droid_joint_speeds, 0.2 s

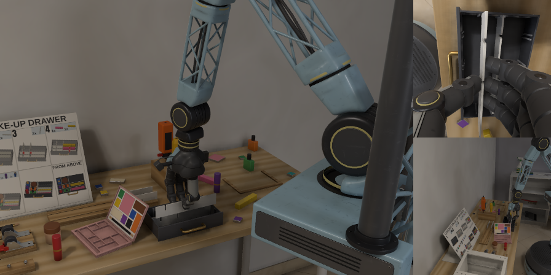R joints -8 34 -6 133 6 8 20, 546 13 95, 9 -4 -100, 92 -39 10, 0, tips 0 -11 176, 30 10 178, 0 10 178, -30 10 178. Torso joints 538. Base. Camera -289 972 782, 58 -73 -36, -78 -63 3

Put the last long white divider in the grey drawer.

[-0.01, 0.02, 0.00, 0.02, 0.00, -0.08, 0.01, 1.00, 0.000, 0.000, 0.000, 0.000, 0.000, 0.000, 0.000, 0.000, 0.000, 0.000, 0.000, 0.000, 0.000, 0.000, 0.000, 0.00]
